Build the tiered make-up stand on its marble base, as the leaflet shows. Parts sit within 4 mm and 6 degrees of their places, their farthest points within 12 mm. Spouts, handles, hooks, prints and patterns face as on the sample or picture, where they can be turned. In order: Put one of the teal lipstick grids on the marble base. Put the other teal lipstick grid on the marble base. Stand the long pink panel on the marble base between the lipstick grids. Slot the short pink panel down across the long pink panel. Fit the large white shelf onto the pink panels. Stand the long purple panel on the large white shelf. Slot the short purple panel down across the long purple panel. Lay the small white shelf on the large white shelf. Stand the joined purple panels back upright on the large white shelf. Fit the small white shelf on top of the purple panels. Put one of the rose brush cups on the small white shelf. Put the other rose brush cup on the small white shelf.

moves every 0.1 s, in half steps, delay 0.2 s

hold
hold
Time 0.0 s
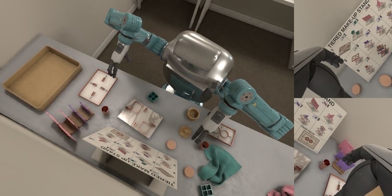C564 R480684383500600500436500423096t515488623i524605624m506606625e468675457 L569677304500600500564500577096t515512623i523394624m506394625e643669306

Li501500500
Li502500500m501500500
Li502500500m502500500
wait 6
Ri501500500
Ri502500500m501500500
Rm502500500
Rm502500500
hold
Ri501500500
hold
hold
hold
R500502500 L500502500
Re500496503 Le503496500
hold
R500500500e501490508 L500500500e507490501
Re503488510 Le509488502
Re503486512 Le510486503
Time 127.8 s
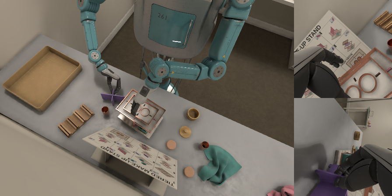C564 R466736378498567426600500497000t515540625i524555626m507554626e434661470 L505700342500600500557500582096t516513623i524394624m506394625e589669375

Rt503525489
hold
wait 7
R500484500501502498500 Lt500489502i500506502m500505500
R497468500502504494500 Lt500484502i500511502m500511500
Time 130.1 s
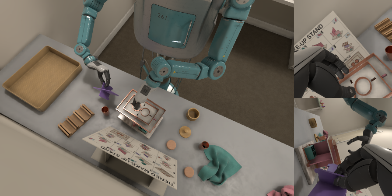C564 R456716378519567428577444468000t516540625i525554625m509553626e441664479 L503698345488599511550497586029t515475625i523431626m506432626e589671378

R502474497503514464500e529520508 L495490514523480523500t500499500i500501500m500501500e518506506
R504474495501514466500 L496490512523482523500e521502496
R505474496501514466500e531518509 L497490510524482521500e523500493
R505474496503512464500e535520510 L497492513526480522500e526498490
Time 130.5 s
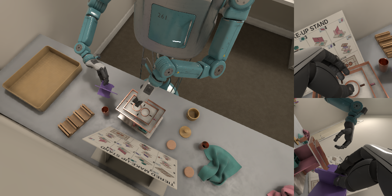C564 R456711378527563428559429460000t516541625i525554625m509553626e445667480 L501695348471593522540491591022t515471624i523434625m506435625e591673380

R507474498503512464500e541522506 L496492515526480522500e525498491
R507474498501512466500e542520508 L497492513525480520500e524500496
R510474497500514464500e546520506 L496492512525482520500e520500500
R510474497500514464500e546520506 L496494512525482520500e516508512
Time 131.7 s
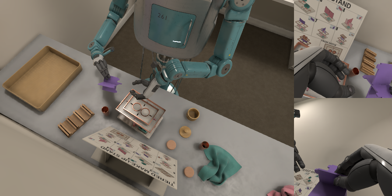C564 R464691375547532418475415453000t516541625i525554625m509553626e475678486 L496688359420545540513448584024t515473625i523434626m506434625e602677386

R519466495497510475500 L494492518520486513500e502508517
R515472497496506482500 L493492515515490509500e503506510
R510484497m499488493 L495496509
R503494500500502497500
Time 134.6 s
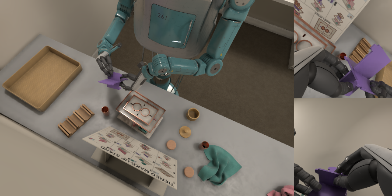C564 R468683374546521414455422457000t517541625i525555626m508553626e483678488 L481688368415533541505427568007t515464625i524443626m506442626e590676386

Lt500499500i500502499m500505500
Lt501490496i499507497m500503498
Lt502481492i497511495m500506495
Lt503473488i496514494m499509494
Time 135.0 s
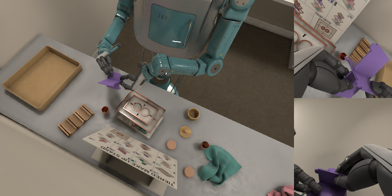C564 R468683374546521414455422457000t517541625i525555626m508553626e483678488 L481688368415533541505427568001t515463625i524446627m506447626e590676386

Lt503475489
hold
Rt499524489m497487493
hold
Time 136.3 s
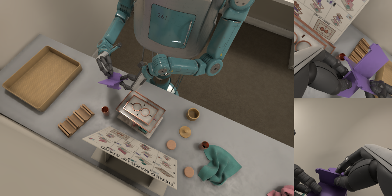C564 R468683374546521414455422457000t516541624i524555625m506553626e483678488 L480688368415533541506429570000t515460624i523447626m505447624e590676386

L501502498492504504500
hold
hold
hold
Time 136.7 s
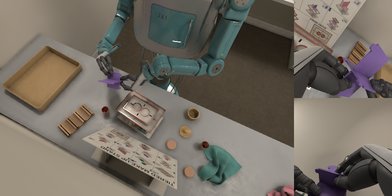C564 R468683374546521414455422457000t516541624i525555625m505553626e483678488 L481689368415533540510435575000t515460624i523447626m505447624e592677386

Rt499512496i498494498m501494498 Lt502477490i497515494
Rt501500500i501500500m501500500
Rt500499500i500501500m500501500
R500500503t500499500i500502500m499502500
R493498515t499499499m499502499
R485494529t499498500i500502500m499503500
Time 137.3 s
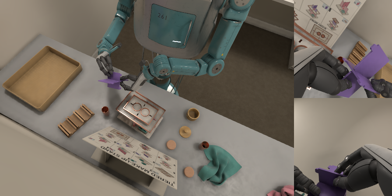C564 R468683374546521414455422457002t517539625i525557626m505554626e483678488 L481689368415533540510435575000t515460624i523447626m505447624e592677386

R479490540t499491499i500509499m500508499
R477488546t499488500i499511500m501511500
R478488544i499508500m502509500
R482492536i499502500
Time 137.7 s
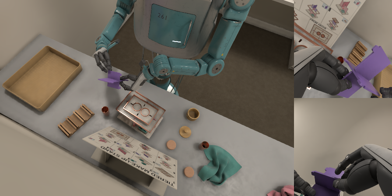C564 R465681381546521414455422457012t516534624i525562625m504560625e483676492 L481689368415533540510435575000t515460624i523447626m505447624e592677386

R488496521m501502500
hold
hold
hold
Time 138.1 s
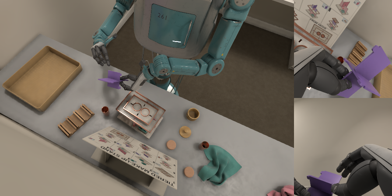C564 R461680387546521414455422457026t515526625i524567625m506567626e482673497 L481689368415533540510435575000t515460624i523447626m505447624e592677386

R507502491501492498500t500498500i500502500m500502500 L518494486494502498500
R516506482502482497500t500493500i500508500m500508500e479508481 L541488471488506496500
R522508472505474494500t500487500i500513500m500513500e475514468 L562484457479510491500
R526508467508468493500t500483500i500517500m500517500e458514462 L573484448471512488500
R525508468509464495500t500482500i500518500m500518500e437506466 L573486448469514488500m500508496
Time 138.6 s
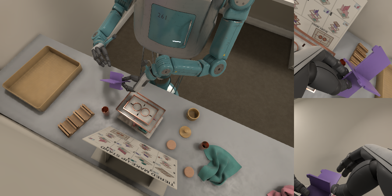C564 R464680385554521418457423452034t515522625i524572625m506572626e479675493 L487687364417538541511440579000t515460624i523447626m505447624e599675382

R521508470511462496500t500482500i500518500m500518500 L568488452468516485500
R519508472514464495500t501485500i500514500m500517499 L563492455469516484500
R519508472515464497500t500485498i500513499m500515499 L559496457469516484500
R519508472516466499500t500490498 L556500457471516482500
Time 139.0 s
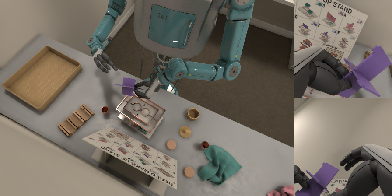C564 R470682379574524437469429437079t515500625i524595626m506594626e464675485 L502685353426556538514458590000t514460624i523447626m506447625e611669374

R519508472517466501500i500505499m500505500 L554500461472518481500e542462469
R518508474520468503500 L551500461472518481500
R517506475522468504500 L551502461472518481500
R517506475525470507500 L551504461473518479500
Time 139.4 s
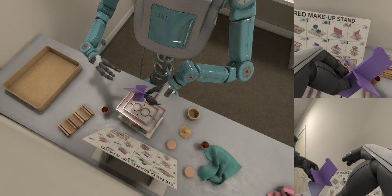C564 R474684374586528459485437424096t515489623i524605625m506606625e454674477 L514686345438571533520474594000t514460624i523447626m506447625e618663369

R518506474525472510500 L551506461474518478500
R517506475526476512500 L551508461476518476500
R518506476526476512500 L551510461477518477500
R518508476529478515500 L552510459477518477500t504476490
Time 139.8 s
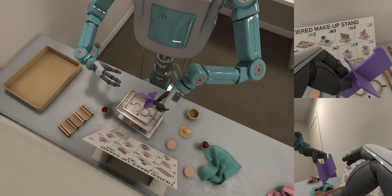C564 R478686370591538485506451413096t515488623i524606624m506607625e443669465 L525687337454585525530489595000t514460624i523448626m506446625e626656365

R520508475529482518500 L555512459478518476500
R518506476527486521500 L557514456478520476500
R520506478527488524500 L560516453478520476500e527466491
R522506479527490524500 L563520448480518474500
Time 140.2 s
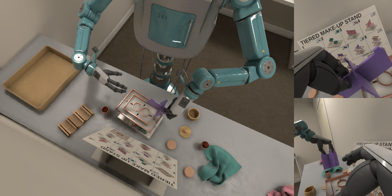C564 R482688366587549509525472407096t515488623i524606624m506607625e437664453 L538690328473595514542498591000t514460624i523448626m506446625e632650363

R520506478528492526500 L566522448483518476500
R520508478526496528500e487470449 L556520457488514483500
R522508479522500530500 L540514468491508488500
R520508480521504532500 L521508483
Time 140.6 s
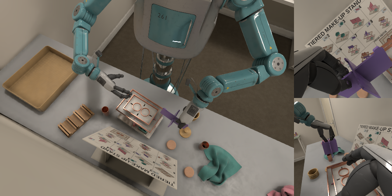C564 R487691361574561528536500407096t515488623i524606624m506607625e433657439 L554695315495600501556502583000t514460624i523448626m506446625e639643362

R520508480521508532500 L506502495
R519508482518510532500 L500500500500500500500
R519508482514512534500
R520508480511516534500
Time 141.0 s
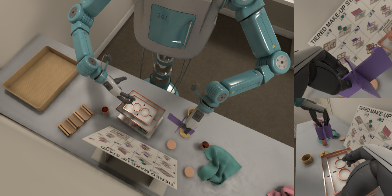C564 R490693358561571536531520407096t515488623i524606624m506607625e432653432 L558696312498600499558502581000t514460624i523448626m506446625e640643363

R520508480510518533500
R521508483505520532500
R519510485504520531500
R519510485501522531500
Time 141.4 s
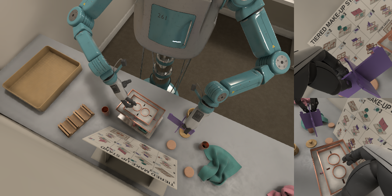C564 R494695354546581537514535407096t515488623i524606624m506607625e435650423 L558696312498600499558502581000t514460624i523448626m506446625e640643363

R521510483498524532500
R521510483495524529500
R521512483493524528500
R521512483489526527500
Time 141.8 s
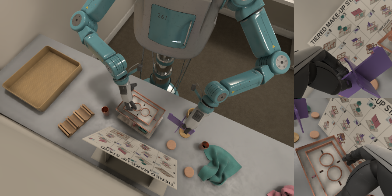C564 R498697350531590532490536407096t515488623i524606624m506607625e440650416 L558696312498600499558502582000t514460624i523448626m506446625e640643363

R521514483486526527500
R521516486485526526500
R521520486484524523500
R521524486481524521500
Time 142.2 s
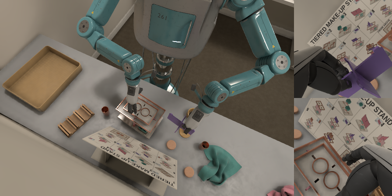C564 R501700346517596520466525409096t515488623i524606624m506607625e448652410 L558696312498600499558502582000t514460624i523448626m506446625e639643363

R518526486480522520500
R513528493486516515500
R508528496491510508500e519502492
R501518498495504504500e505494494 L500500500
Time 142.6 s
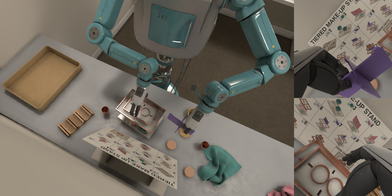C564 R505705342504600504448506415096t515488623i524606624m506607625e458656406 L558696312498600499558502582000t514460624i523448626m506446625e639643363

hold
hold
Lt505476490
hold
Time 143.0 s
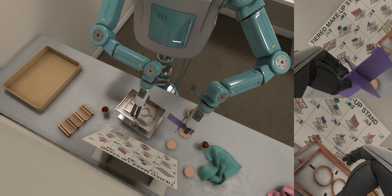C564 R506709341500600500444500417096t515488623i524606624m506607625e460656405 L558696312498600499558502581000t514460624i523448626m506446625e640643363

R500506500
R500510500
R499512502
R499512502
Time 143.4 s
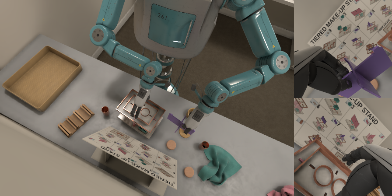C564 R506710341500600500444500417096t515488623i524606624m506607625e460656406 L558697312498600499558502581000t515460624i523447626m506446625e640643363

R500512500
R500510500
R500510500
R500512500
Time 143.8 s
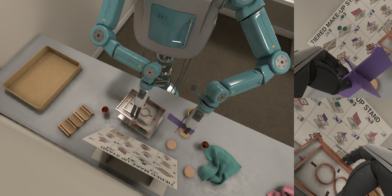C564 R506712342500600500444500417096t515488623i524606624m506607625e461657406 L558697312498600499558502581000t515460624i523447626m506446625e640643363

R500512500
R500510500
hold
hold
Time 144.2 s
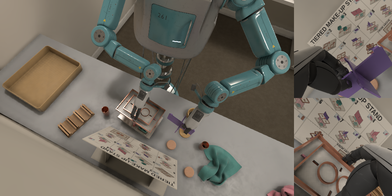C564 R506714342500600500444500417096t515488623i524606624m506607625e461658407 L558697312498600499558502581000t515460624i523447626m506446625e640643363

Rt500502501m500499500
Rt500510501m500495500
Rt500509501
Rt500499500m500495500
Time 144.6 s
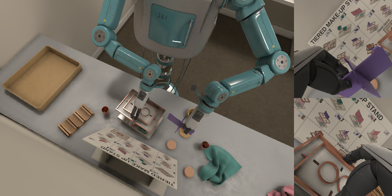C564 R506715342500600500444500417096t515489623i524606624m506605625e462658407 L558697312498600499558502581000t515460624i523447626m506446625e640643363

Rt501505503i500496502m500497501
Rt501513504i499493502m500494501
Rt500521504i499491503m500491501
Rt500521504i499491503m500490501
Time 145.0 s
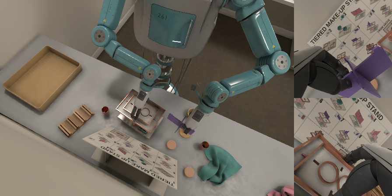C564 R506715342500600500444500417096t515490624i524605625m506604625e461658407 L558697312498600499558502581000t515460624i523447626m506446625e640643363

Rt500521503i500489503m500488500
hold
hold
Rm500490501
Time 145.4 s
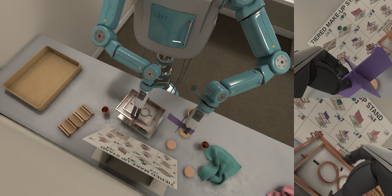C564 R506715341500600500444500417096t515491624i524604625m506602625e461658407 L558697312498600499558502581000t515460624i523447626m506446625e640643363

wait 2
R500490503
R499470502
R486448505
R469434514e459474501
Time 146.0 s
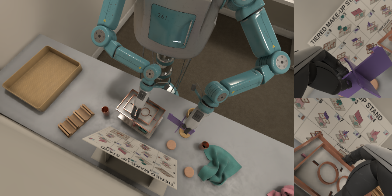C564 R506714342500600500444500417096t515491624i524603625m506602626e461658407 L558697312498600499558502581000t515460624i523447626m506446625e640643363

R445436525e438470515
R421450537e422474535
R404466545e414478555 L485498509
R400480547e416476566 L464494520
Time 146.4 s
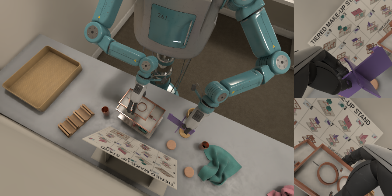C564 R497701346500600500444500417096t515491624i524603625m506602626e448652410 L558697312498600499558502581000t515460624i523447626m506446625e640643363

R399492548e422474574 L441492533
R398498550e427470580 L422490545497498500500
R399500548e435466584 L408490553
R403500546e443462583 L404490555497498500500
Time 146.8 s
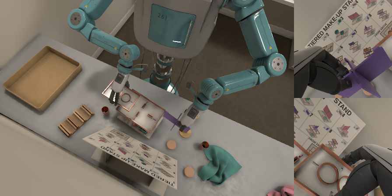C564 R476697356500600500444500417096t515491624i524603625m506602626e430647426 L549695317498600498558502582000t515460624i523447626m506446625e632647360

R418502540i499492502m500491500e458464571 L404492555497498500500
R438500530 L404496555497498500500
R464500517 L407506552499498502500
R485500506 L412518551499498502500
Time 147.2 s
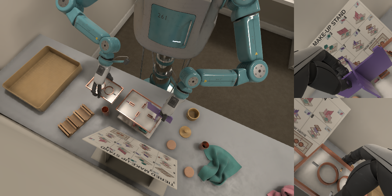C564 R458697364500600500444500417096t514491624i524603625m506602626e422641439 L531694327498600496557504582000t515460624i523447626m506446625e618652359

L435530538
L467540520e470514512
L491534505499500502500
hold
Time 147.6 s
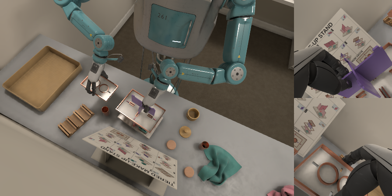C564 R453697366500600500444500417096t515491624i524603625m506601626e420638443 L512697337498600495555505583000t515460624i523447626m506446625e601657361

L502502501
hold
hold
hold
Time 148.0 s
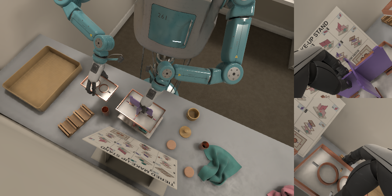C564 R453697366500600500444500417096t515491624i524603625m506601626e420638443 L511702338497600495555506583000t515460624i523447626m506446625e600658362

L500502500
L501508498500502500500
L501510498
L501510498
L500510500
L499510502500498500500
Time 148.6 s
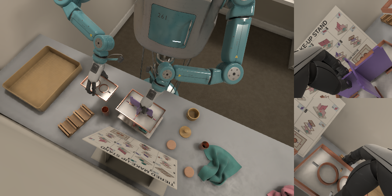C564 R453697366500600500444500417096t515491624i524603625m506601626e420638443 L511703337497600495556506583000t515460624i523447626m506446625e600659362

L500508503
L502510501500498500500
L502512501
L499512502
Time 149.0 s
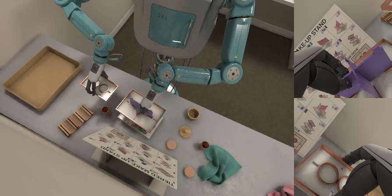C564 R453697366500600500444500417096t515491624i524603625m506601626e420638443 L511705338497600495555506583000t515460624i523447626m506446625e600660363

L499510502
L499510502
hold
hold
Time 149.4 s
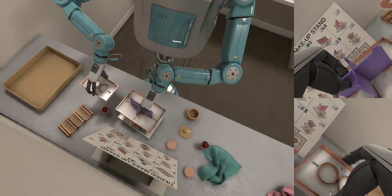C564 R453697366500600500444500417096t515491624i524603625m506601626e420638443 L511706338497600494555506583000t515460624i523447626m506446625e600660363

L500502500t505478491m500507497
L500498500t502490497i499506498m500503499
Lt500501500i500499500m499500500
L500498500m499499500
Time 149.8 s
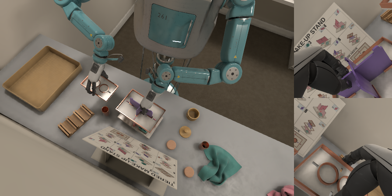C564 R453697366500600500444500417096t515491624i524603625m506601626e420638443 L511706338497600495555506583000t515460624i523447626m506446625e600660363

Lt500501500i499498500m500498500
Lt500501500i499498500m500498500
Rt502523503i499493502 Lt500503500i500496500m500496500
Lt500509499i500490499m500491499
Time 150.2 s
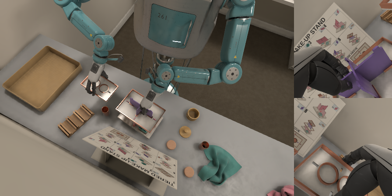C564 R453697366500600500444500417096t515491624i524603625m506601626e420638443 L511706338497600495555506583003t515462625i524445626m506444625e600660363

Lt500508500m501493500
Li500494499
L500498500
L500480500
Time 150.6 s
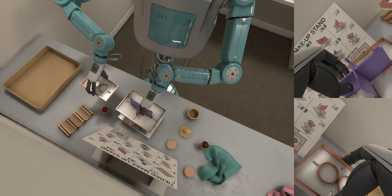C564 R453697366500600500444500417096t515491624i524604625m506602626e420638443 L511706338497600495555506583017t515469624i523437625m506437625e600660363

R502500501 L500456500i501500500
R515494494t500522503i500492502 L507432501500498500500
R536486483 L519418502500496500500e510470475
R561476471498500499500 L549446505503494500500
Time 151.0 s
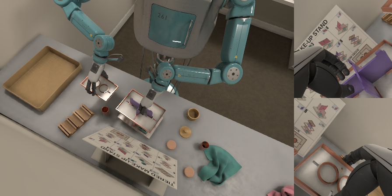C564 R453697366500600500444500417096t515491624i524604625m506602626e420639442 L512700338497600495555506584021t515471625i524435625m507436625e600658361

R579470463 L582492505504492498500
R589464458498502499500 L597532509504488498500
R593464456497502498500e552516414 L594552510503486500500
R593466456497502498500e556510415 L589564509501486498500
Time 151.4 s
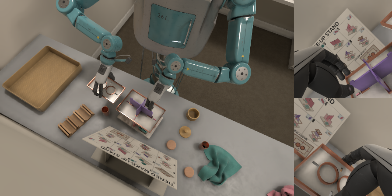C564 R465693361501600499444500417096t515491624i524604625m506602626e425642433 L521691339498600496551505586021t515471625i524435625m507436625e608656360

R592470457497502498500e565510419 L585568508502488497500
R593478456e571510426 L582570508504488498500
R594488454497500498500e576510432 L579574509503486500500
R586514458497500498500e573514448 L572578508503488500500
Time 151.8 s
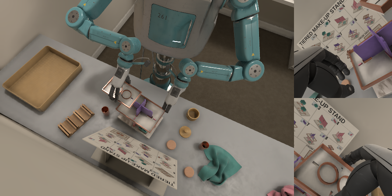C564 R488685350503600497443499418096t515491624i524604625m506602626e442646411 L543706341499600498541503591021t515471625i524435625m507436625e630658369

R571540467497500498500e563520468 L562580505503490500500
R543552480 L542570505501494498500
R516548492 L523554503501496498500
R500530500 L507530501
